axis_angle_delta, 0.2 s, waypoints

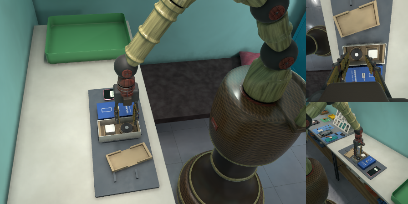R 594 -38 97, 0 0 -100, 100 -5 0, 55. Camera 710 718 1003, -20 -66 -72, -97 22 6

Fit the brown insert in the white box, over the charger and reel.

position: 0.6 2.1 1.2; rotation: 0.05 0.01 -1.00 9.5; gripper: 9.4
